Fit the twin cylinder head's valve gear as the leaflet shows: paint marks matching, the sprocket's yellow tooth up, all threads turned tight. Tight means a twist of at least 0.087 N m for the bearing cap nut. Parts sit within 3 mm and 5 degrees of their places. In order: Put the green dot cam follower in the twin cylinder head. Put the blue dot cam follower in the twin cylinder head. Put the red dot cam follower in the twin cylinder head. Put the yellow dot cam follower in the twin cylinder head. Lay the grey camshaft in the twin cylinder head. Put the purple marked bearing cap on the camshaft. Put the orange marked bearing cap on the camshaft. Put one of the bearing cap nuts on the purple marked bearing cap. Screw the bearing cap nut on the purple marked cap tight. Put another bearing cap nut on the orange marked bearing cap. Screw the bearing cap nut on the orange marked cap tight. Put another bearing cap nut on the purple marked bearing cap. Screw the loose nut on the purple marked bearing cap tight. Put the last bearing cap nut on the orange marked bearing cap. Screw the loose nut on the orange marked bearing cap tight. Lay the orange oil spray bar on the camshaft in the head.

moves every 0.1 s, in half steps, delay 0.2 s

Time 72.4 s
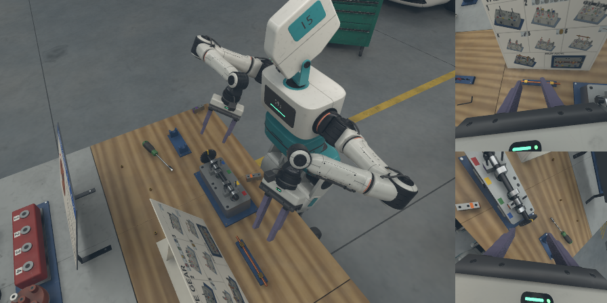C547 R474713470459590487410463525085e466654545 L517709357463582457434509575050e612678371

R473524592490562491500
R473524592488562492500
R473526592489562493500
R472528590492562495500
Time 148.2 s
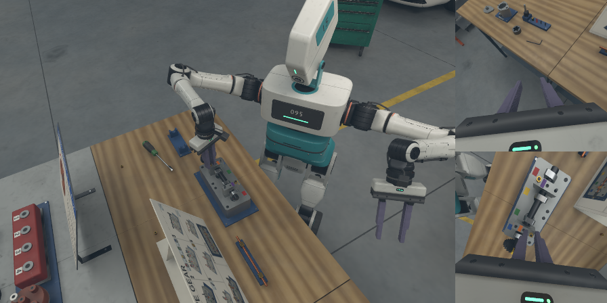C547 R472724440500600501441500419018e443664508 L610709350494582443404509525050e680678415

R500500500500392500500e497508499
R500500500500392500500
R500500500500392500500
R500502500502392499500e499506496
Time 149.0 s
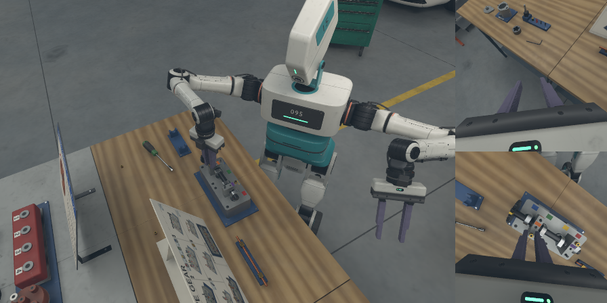C547 R472724440500600501582501443018e441669507 L610709350494582443404509525050e680678415

R500500500500500500482
hold
hold
hold
hold
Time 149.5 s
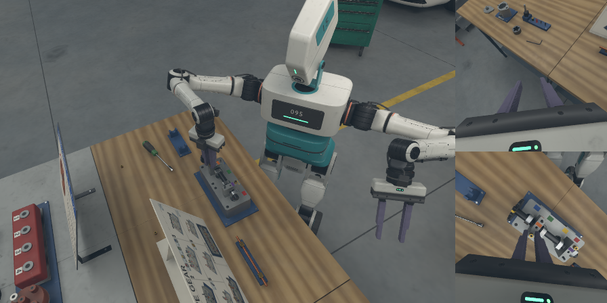C547 R472724440500600500584501446018e441669507 L610709350494582443404510525050e680678415

hold
R498500501500508500500
R498500501500546500500
R498500501500588500500
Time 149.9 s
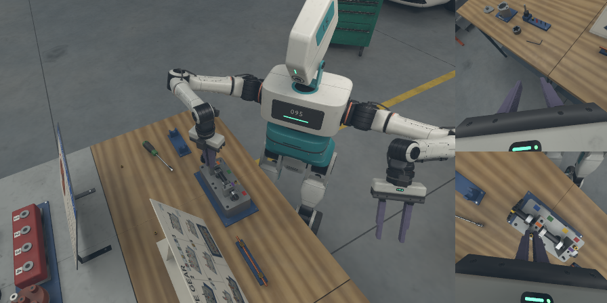C547 R472724440500600500584500446009e441669507 L610709350494582443404509525050e680678415

R498500501501606502500e503486503
R498500501501610502500
R499500503500610500500
R499500503500608500500e504488505
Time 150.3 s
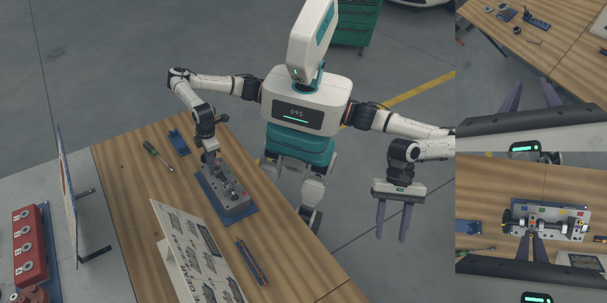C547 R472724440500600500534500406009e442668507 L610709350494582443404509525050e680678415

R499500503501608502500
R499500503501610502500
R499500503501610502500e504486500
R499500503502610499500
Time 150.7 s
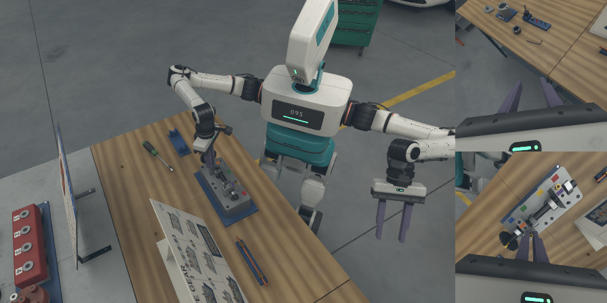C547 R472724439500600500453500412009e442666508 L610709350494582443404509525050e680678415

R499500503500608500500
R499500503501608502500e506484504
R499500503503610501500
R499500503503610501500
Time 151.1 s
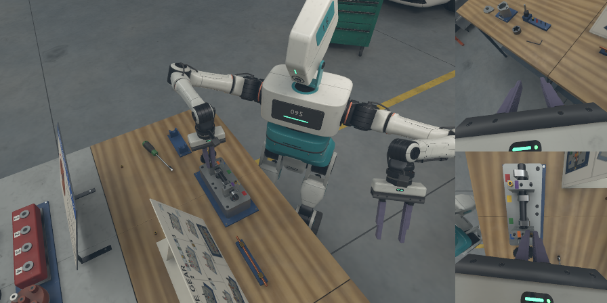C547 R472724439500600500403500476009e443663508 L610709350494582443404510525050e680678415

R500500504501610502500e506482504
R500502504501610502500
R501502504501608502500
R501502502500608500500e508482503
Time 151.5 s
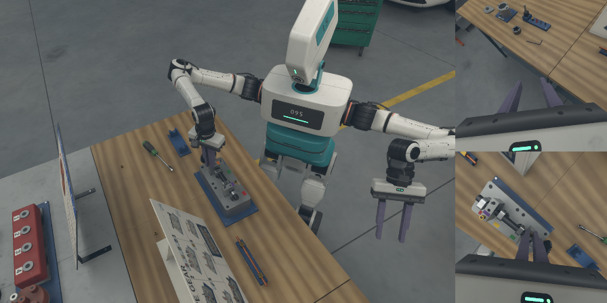C547 R472724439500600500418500557009e444660509 L610709350494582443404510525050e680678415

R501502502502610499500
R501502502502610499500
R501502502500608500500
R501502502501608502500e511480502
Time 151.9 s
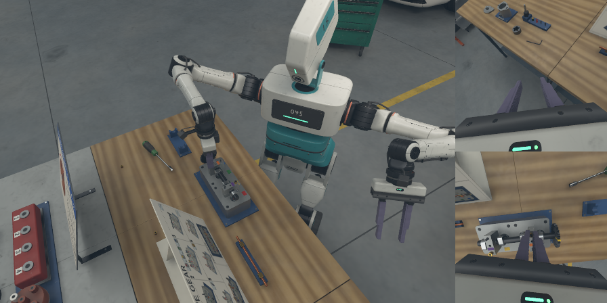C547 R472724439500600500487500599009e446656510 L610709350494582443404510525050e680678415

R501502502502608499500
R501502502502600499500
R501502502500562500500
hold
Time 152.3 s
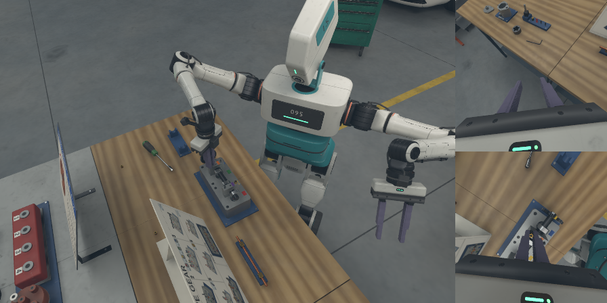C547 R472724440500600500565500576009e448653510 L610709350494582443404509525050e680678415

hold
hold
R501500502502500499510
R501500502502500499509
hold
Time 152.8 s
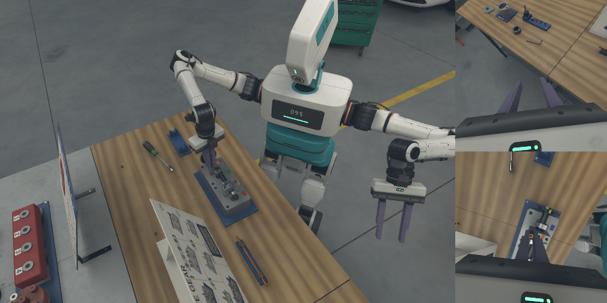C547 R472724440500600500577500564009e448652511 L610709350494582443404509525050e680678415

R500500500500498500500
hold
hold
R500500500500474500500e500498500
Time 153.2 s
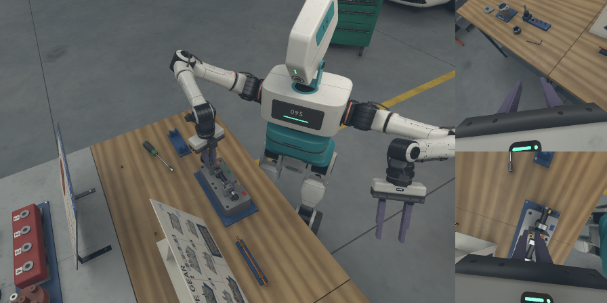C547 R472724440500600500577500564018e448652511 L610709350494582443404510525050e680678415

R500500500500430500500
R500500500500402500500
R500502500500394500500
R500500500500392500500e493516498
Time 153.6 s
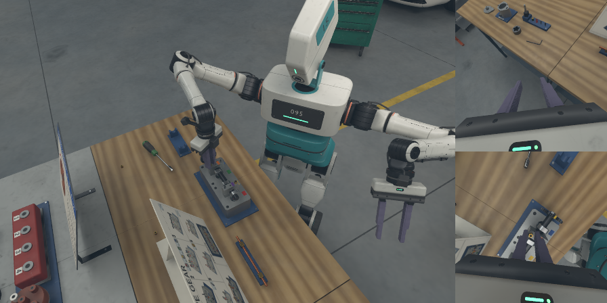C547 R472724440500600501550500587018e448652510 L610709350494582443404509525050e680678415

R500500500500392500500
R500500500500392500500
R500500500499392498500e493514498
R500500500501392497500
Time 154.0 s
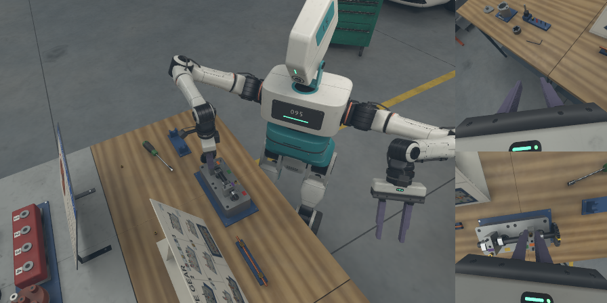C547 R472724440499600500470499595018e446657510 L610709350494582443404509525050e680678415

R500500500500392500500
R500500500500392500500e495512498
R500500500500392500500
R500500500500392500500
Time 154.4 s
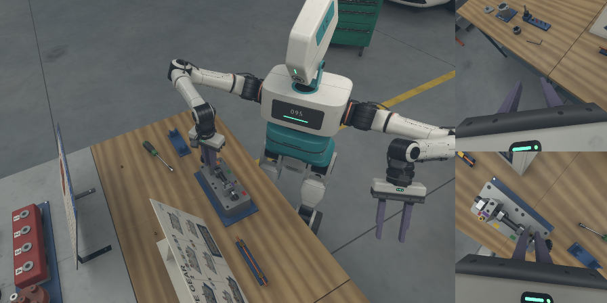C547 R472724440500600500409499541018e444660509 L610709350494582443404510525050e680678415

R500500500499392498500e496512500
R500500500499392498500
R500500500500392500500
R500502500502392499500e498510494
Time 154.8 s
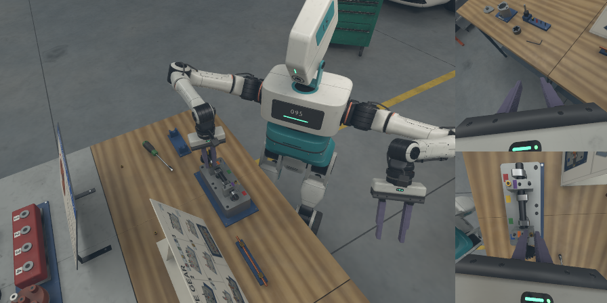C547 R472724440500600500408500460018e443663509 L610709350494582443404510525050e680678415

R500500500502392499500
R500500500500392500500
R500500500500392500500e497508499
R500500500500392500500
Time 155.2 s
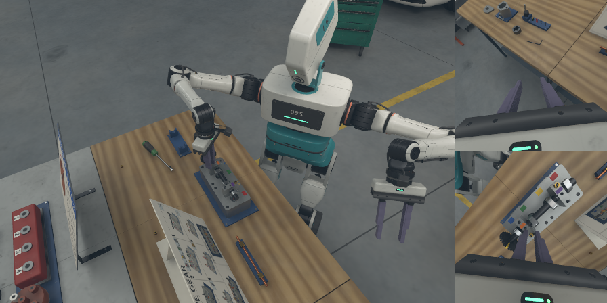C547 R472724440500600501469501405018e442666508 L610709350494582443404509525050e680678415

R500500500500392500500
R500502500502392499500e497508497
R500500500502392499500
R500500500500418500500
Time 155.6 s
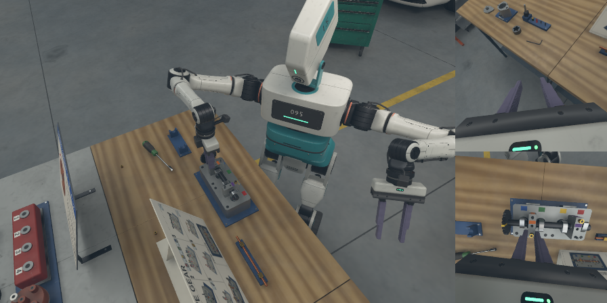C547 R472724440499600500550501413018e441668507 L610709350494582443404509525050e680678415

R500500500500462500500
hold
R500500500
R500500500500500500482
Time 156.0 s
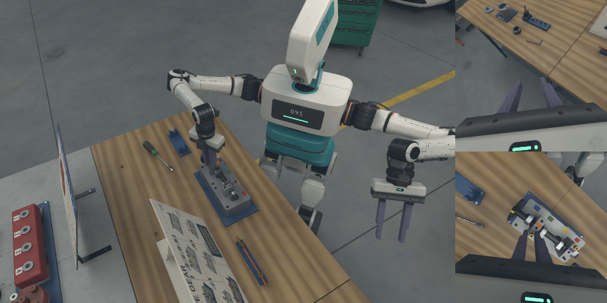C547 R472724440499600501584501446018e441670507 L610709350494582443404510525050e680678415

hold
hold
hold
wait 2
R498500501500526500500
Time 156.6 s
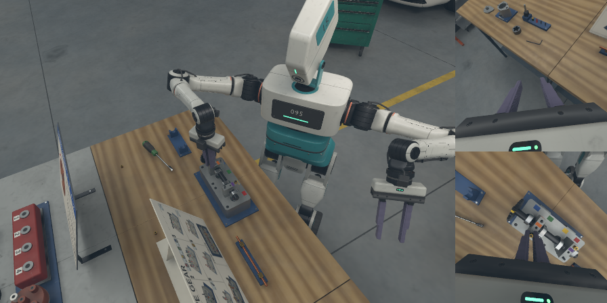C547 R472724440500600501584501446009e441670506 L610709350494582443404509525050e680678415

R498500501500570500500e502490506
R498500501500598500500
R498500501501608502500
R498500501501610502500
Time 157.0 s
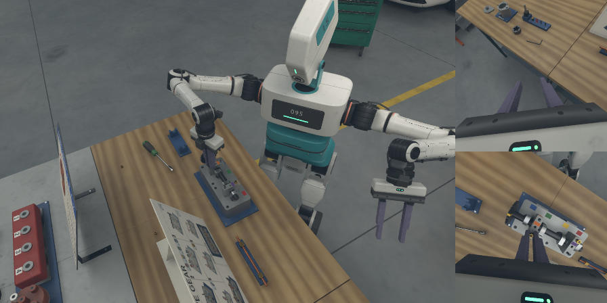C547 R472724440500600500568500427009e441669507 L610709350494582443404509525050e680678415

R498500501500610500500e504486505
R499500503500608500500
R499500503501608502500
R499500503501610502500e505486502
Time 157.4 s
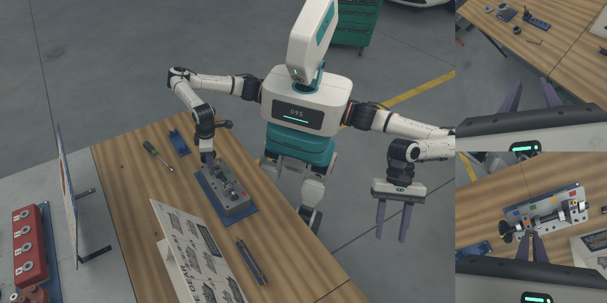C547 R472724439500600500492500400009e442667507 L610709350494582443404509525050e680678415

R499500503501610502500
R499500503501608502500
R499500503501608502500e505484502
R499500503501608502500
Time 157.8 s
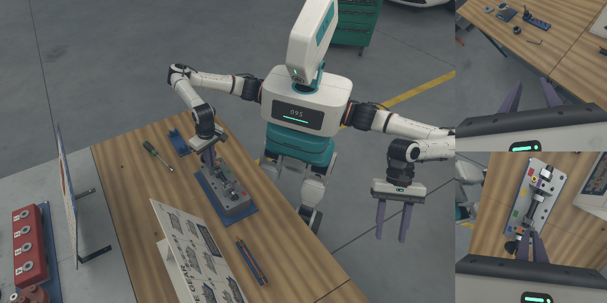C547 R472724439500600500420500439009e443664508 L610709350494582443404509525050e680678415

R500500504503610501500
R500500504502610499500e506484504
R500502504500608500500
R501502504501608502500
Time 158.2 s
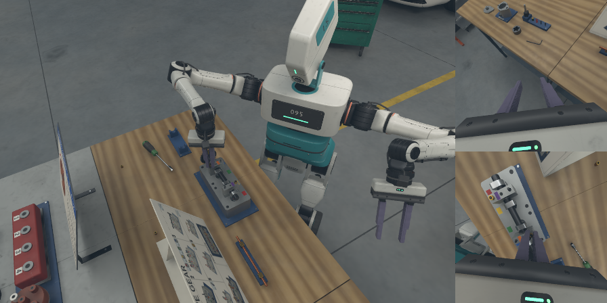C547 R472724439500600500402500518009e444662509 L610709350494582443404509525050e680678415

R501502504503608501500e508482499
R501502504502608499500
R501502504502610499500
R501502502502610499500e509480501
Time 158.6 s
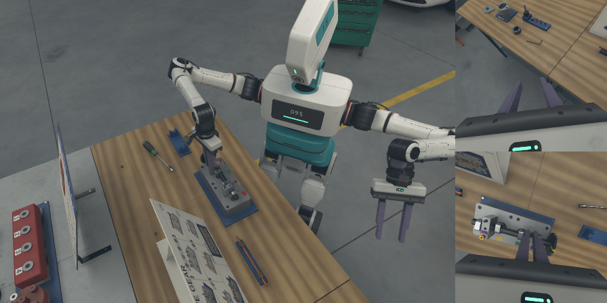C547 R472725439500600500447500585009e445658510 L610709350494582443404510525050e680678415

R501502502502608499500
R501502502501608502500
R501502502501608502500
R501502502500584500500
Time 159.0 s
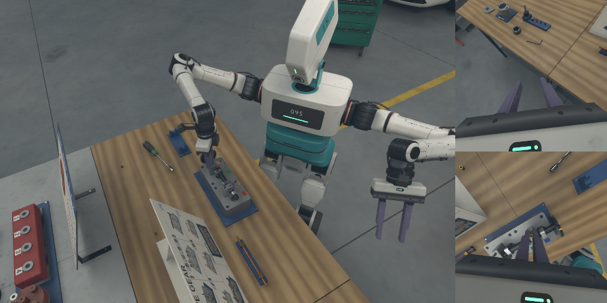C547 R472725440500600500528500596009e447654510 L610709350494582443404509525050e680678415

R501502502502538499500e507488502
R501502502502508499500
hold
hold
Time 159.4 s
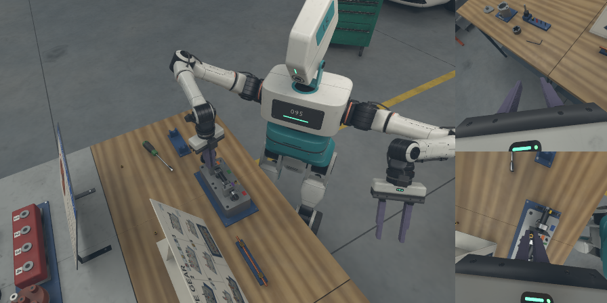C547 R472725440500600500577500564009e448651511 L610709350494582443404510525050e680678415

R501502502500500500510
R501502502500500500509
hold
hold
R500500500
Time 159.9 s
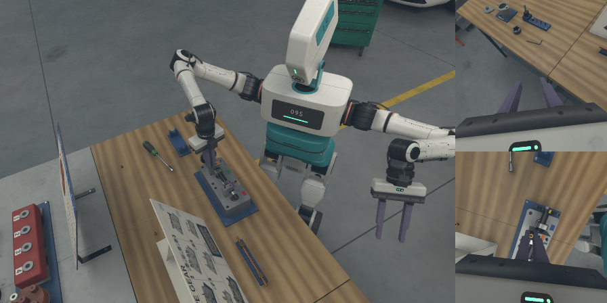C547 R472725440500600500578500563009e448651511 L610709350494582443404509525050e680678415

R499498498500498500500
R499500498500474500500
R500500500500430500500
R500500500500400500500
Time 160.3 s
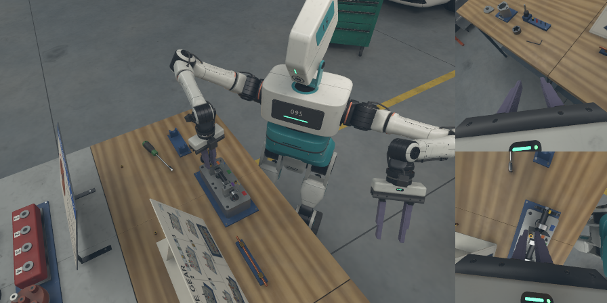C547 R472725440500600500577500564018e448651511 L610709350494582443404510525050e680678415

R500500500500392500500
R500500500500392500500e493514498
R500500500501392497500
R500500500500392500500
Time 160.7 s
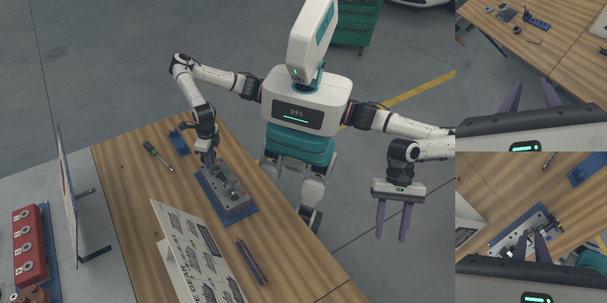C547 R472725440499600500521500598018e446655510 L610709350494582443404509525050e680678415

R500500500500392500500
R500500500500392500500e496510500
R500500500499394498500
R500500500499392498500
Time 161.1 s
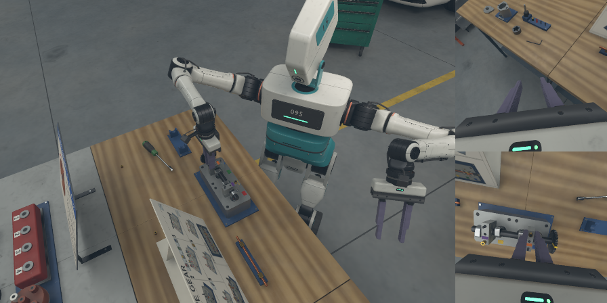C547 R472725440499600501441499581018e445659509 L610709350494582443404510525050e680678415

R500500500500392500500
R500500500500392500500e497508497
R500500500500392500500
R500500500500392500500
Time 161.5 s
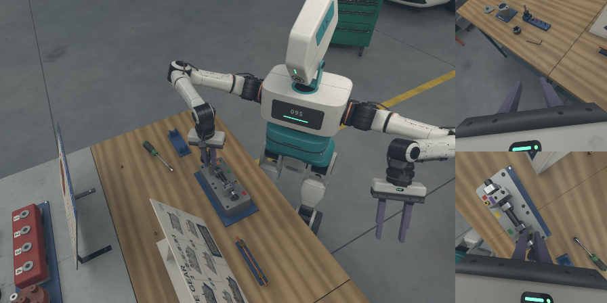C547 R472725440500600500401500511018e443662509 L610709350494582443404510525050e680678415

R500502500502392499500
R500502500502392499500e499508496
R500500500499392498500
R500498500499392498500
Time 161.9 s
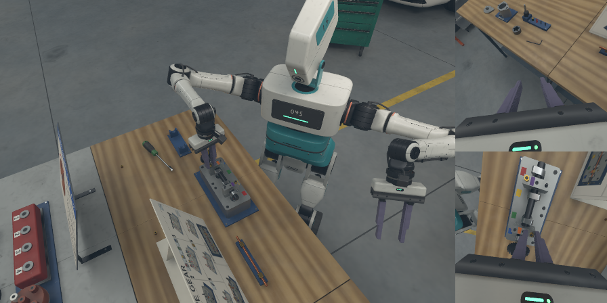C547 R472725440499600501425500433018e442665508 L610709350494582443404510525050e680678415

R500500500500392500500e499506496
R499500498500392500500
R500500500500392500500
R500500500500392500500
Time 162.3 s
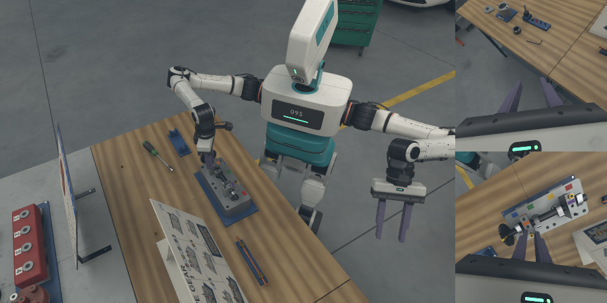C547 R472725440500600500500500400018e442667508 L610709350494582443404510525050e680678415

R500500500500392500500e499506496
R500500500502418499500
R500500500500462500500
hold
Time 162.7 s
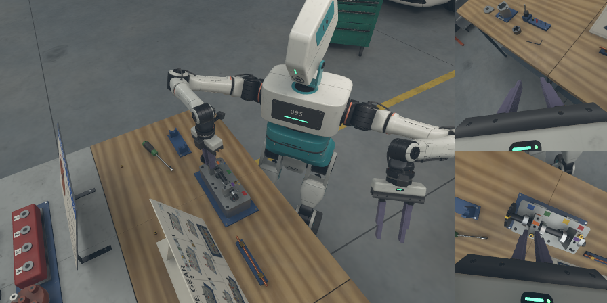C547 R472725440500600500574500433018e441669507 L610709350494582443404510525050e680678415

hold
R500500500500500500482
hold
hold
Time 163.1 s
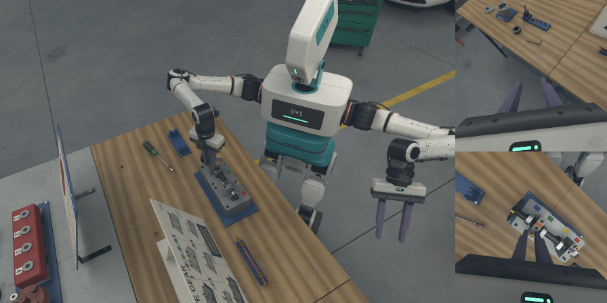C547 R472725440500600500584500446018e441670507 L610709350494582443404510525050e680678415

hold
hold
hold
R499500503501526502500
R499500503501570502500
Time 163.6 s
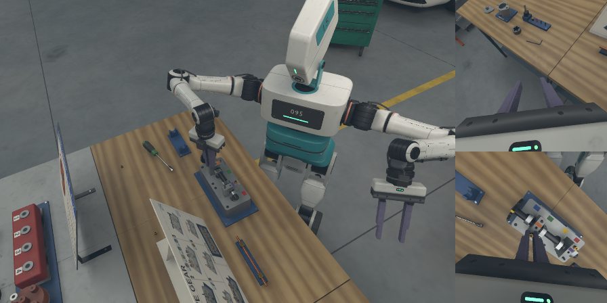C547 R472725440500600500585500447009e441670507 L610709350494582443404509525050e680678415

R499500503502598499500e504488500
R498500501500608500500
R499500503501610502500
R499500503501610502500
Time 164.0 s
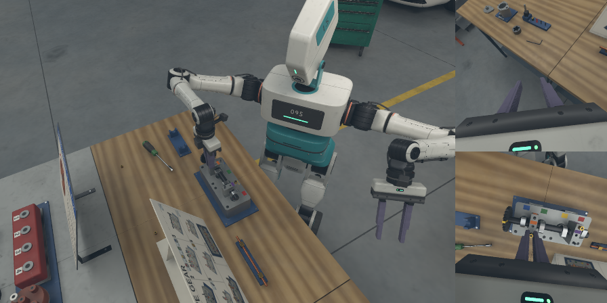C547 R472725440500600500543500410009e441668507 L610709350494582443404509525050e680678415

R499500503500610500500e504486505
R499500503500608500500
R499500503501608502500
R499500503503610501500e505484502
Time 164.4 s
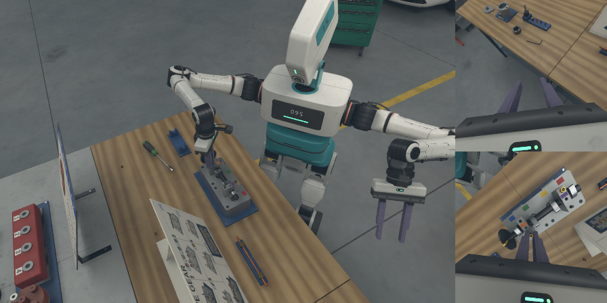C547 R472725439500600500462500408009e442666508 L610709350494582443404509525050e680678415

R499500503503610501500
R499500503501608502500
R499500503501608502500
R499502503501610502500e506484504
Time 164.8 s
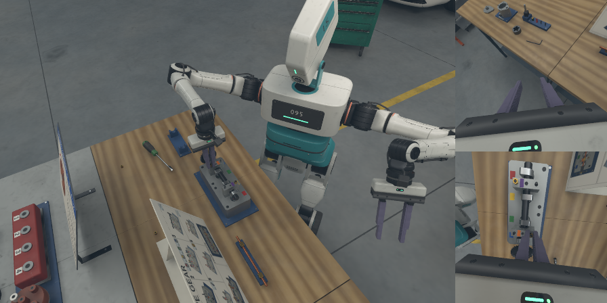C547 R472725439500600500406500467009e443664508 L610709350494582443404509525050e680678415

R499502503501610502500
R499502503501608502500
R499502503500608500500e506482504
R501502502500610500500
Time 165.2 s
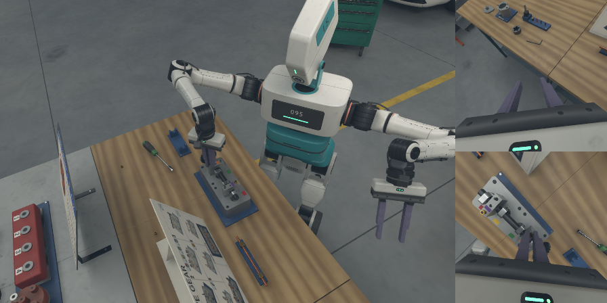C547 R472725439500600500412500548009e444661509 L610709350494582443404509525050e680678415

R501502502501610502500
R501502502503608501500
R501502502502608499500e510482503
R501502502500608500500
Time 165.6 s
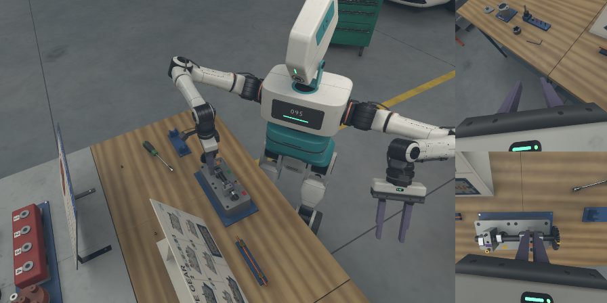C547 R472725439500600500477500597009e445658510 L610709350494582443404510525050e680678415

R501502502501608502500
R501502502502608499500
R501502502502582499500e509482501
R501502502500538500500
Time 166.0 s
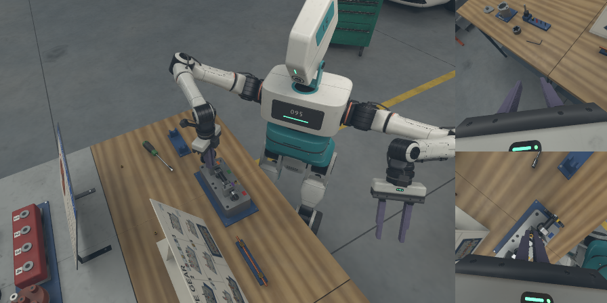C547 R472725440499600500557500582009e447654510 L610709350494582443404509525050e680678415

hold
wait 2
R501502502502500499510
R501502502502500499509
hold
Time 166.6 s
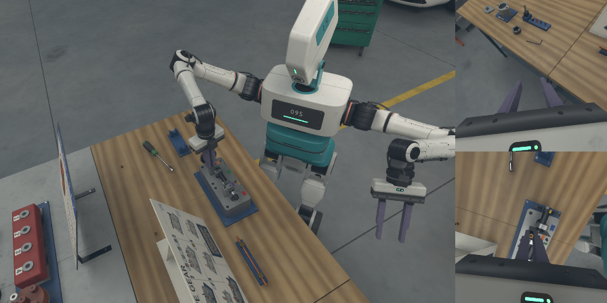C547 R472725440500600500577500564009e448652511 L610709350494582443404510525050e680678415

hold
hold
R499498498
R499498498500474500500
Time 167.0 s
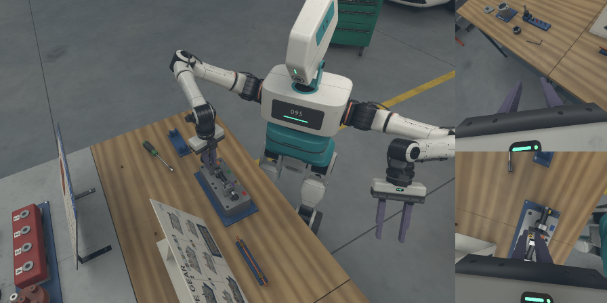C547 R472725440500600501577500563019e448652510 L610709350494582443404510525050e680678415

R500500500500430500500
R500500500500400500500
R500500500500392500500
R500500500500392500500e494514500
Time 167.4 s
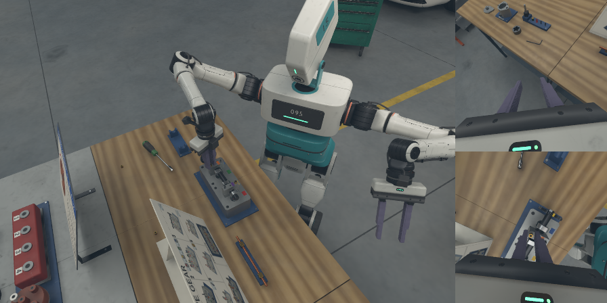C547 R472725440500600501559500581018e447653510 L610709350494582443404509525050e680678415

R500500500499392498500
R500500500499392498500
R500500500500392500500e494512496
R500500500500392500500
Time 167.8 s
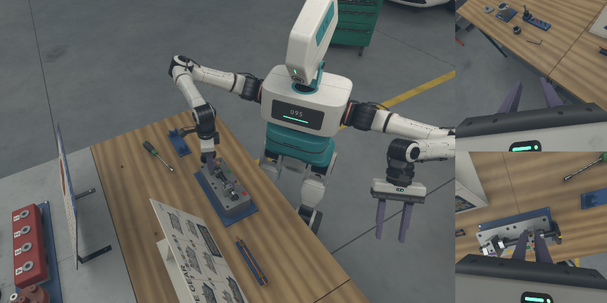C547 R472725440500600500479499598018e445657510 L610709350494582443404509525050e680678415

R500500500500392500500
R500502500500392500500e495512498
R500500500500392500500
R500500500501392497500
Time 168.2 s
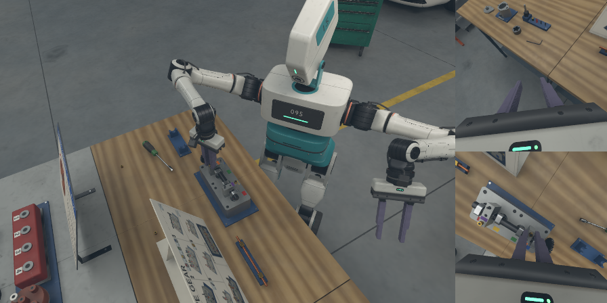C547 R472725440499600500413499550018e444661509 L610709350494582443404509525050e680678415

R500500500501394497500e496512500
R498500501500394500500
R500500500500392500500
R502500499499392498500e497510497
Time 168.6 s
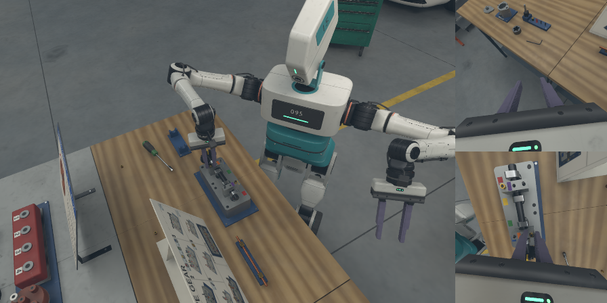C547 R472725440500600501405500470018e443663508 L610709350494582443404510525050e680678415

R500500500499392498500
R500500500500392500500
R500502500500392500500e499508496
R500500500500392500500
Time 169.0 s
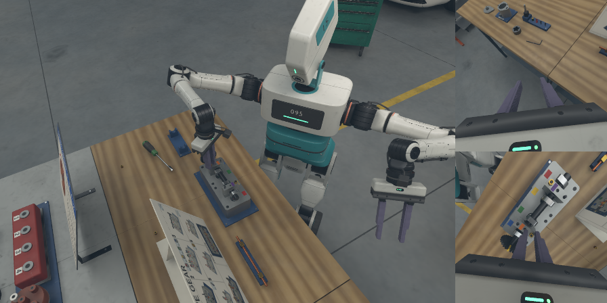C547 R472725440500600500459500409018e442666508 L610709350494582443404509525050e680678415

R500500500500392500500
R500500500502392499500
R500500500502392499500e497508499
R500500500500416500500
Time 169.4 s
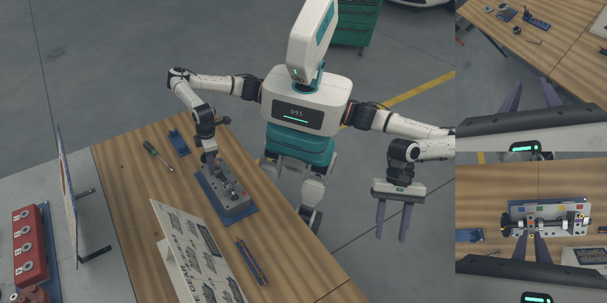C547 R472725440500600500540500408018e441669507 L610709350494582443404509525050e680678415

R500500500500460500500
hold
hold
R500500500500502500482
